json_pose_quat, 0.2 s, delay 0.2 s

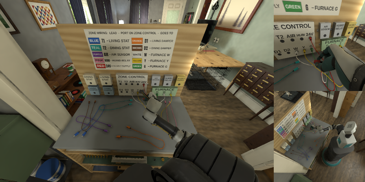R 449 -442 1028, 62 5 -78, 28 -95 16, 1, tips 14 36 124, 16 58 126, 7 45 63, -10 42 56, -22 41 51. Base. Head -38 39. Camera 58 -57 1554, 61 -47 -63, -61 -79 0
{"arm": {"position": [0.449, -0.442, 1.028], "rotation": [0.030, 0.930, 0.162, 0.328], "gripper": 0.001, "thumb": [0.014, 0.036, 0.124], "index": [0.016, 0.058, 0.126], "middle": [0.007, 0.045, 0.063], "ring": [-0.010, 0.042, 0.056], "little": [-0.022, 0.041, 0.051]}, "base": [0.000, 0.000, 0.000], "head": [-0.657, 0.682]}

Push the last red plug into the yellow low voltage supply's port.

{"arm": {"position": [0.426, -0.539, 1.036], "rotation": [0.120, 0.931, 0.028, 0.345], "gripper": 0.000, "thumb": [0.017, 0.057, 0.116], "index": [0.020, 0.038, 0.117], "little": [-0.021, 0.040, 0.052]}, "head": [-0.658, 0.682]}
